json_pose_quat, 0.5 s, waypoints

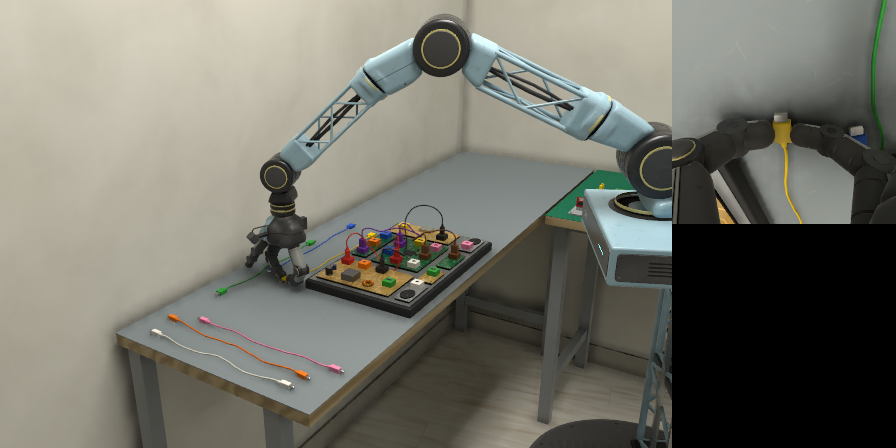R 869 -8 6, 1 0 -100, 75 -66 1, 13, tips 0 -21 157, 30 124 157, 0 16 159, -30 122 160. Base. Camera 443 1474 739, 18 -92 -36, -98 -19 -3
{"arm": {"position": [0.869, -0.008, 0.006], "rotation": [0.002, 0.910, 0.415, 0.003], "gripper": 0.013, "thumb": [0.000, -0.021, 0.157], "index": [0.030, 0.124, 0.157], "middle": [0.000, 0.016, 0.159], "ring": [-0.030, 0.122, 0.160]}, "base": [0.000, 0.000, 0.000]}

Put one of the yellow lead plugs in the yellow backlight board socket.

{"arm": {"position": [0.841, 0.015, 0.052], "rotation": [0.001, 0.968, 0.251, 0.003], "gripper": 0.000, "thumb": [0.000, -0.018, 0.156], "index": [0.030, 0.126, 0.155], "middle": [0.000, 0.012, 0.157], "ring": [-0.030, 0.122, 0.159]}}
